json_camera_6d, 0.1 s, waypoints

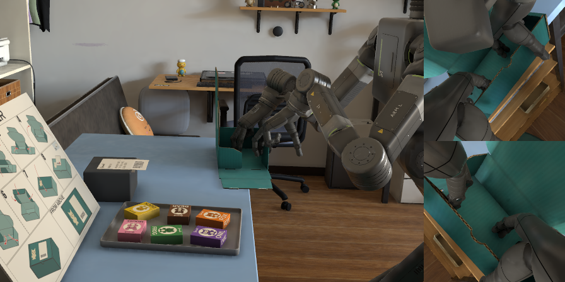R 127 23 1609, 5 95 30, -95 13 -27, 85, tips 15 -5 125, 24 96 126, 6 94 125, -10 42 58, -22 41 53. L 189 31 1484, 7 96 25, 95 2 -32, 96, tips 15 12 123, 23 -101 125, 6 -106 125, -10 -40 66, -21 -39 60. Base. Camera 1341, 3 -96 -27
{"right": {"position": [0.127, 0.023, 1.609], "rotation": [0.296, 0.269, -0.916, -0.954, 0.135, -0.269], "gripper": 0.085, "thumb": [0.015, -0.005, 0.125], "index": [0.024, 0.096, 0.126], "middle": [0.006, 0.094, 0.125], "ring": [-0.010, 0.042, 0.058], "little": [-0.022, 0.041, 0.053]}, "left": {"position": [0.189, 0.031, 1.484], "rotation": [0.316, -0.262, 0.912, 0.946, 0.019, -0.323], "gripper": 0.096, "thumb": [0.015, 0.012, 0.123], "index": [0.023, -0.101, 0.125], "middle": [0.006, -0.106, 0.125], "ring": [-0.010, -0.040, 0.066], "little": [-0.021, -0.039, 0.060]}, "base": [0.000, 0.000, 0.000]}

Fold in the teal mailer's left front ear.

{"right": {"position": [0.129, 0.035, 1.614], "rotation": [0.293, 0.274, -0.916, -0.951, 0.186, -0.249], "gripper": 0.084, "thumb": [0.015, -0.004, 0.125], "index": [0.024, 0.097, 0.126], "middle": [0.006, 0.093, 0.126], "ring": [-0.010, 0.041, 0.059], "little": [-0.022, 0.040, 0.054]}, "left": {"position": [0.189, 0.033, 1.483], "rotation": [0.324, -0.252, 0.912, 0.944, 0.018, -0.330], "gripper": 0.086, "thumb": [0.015, 0.012, 0.123], "index": [0.024, -0.092, 0.127], "middle": [0.006, -0.107, 0.124], "ring": [-0.010, -0.040, 0.067], "little": [-0.022, -0.039, 0.060]}, "base": [0.000, 0.000, -0.001]}
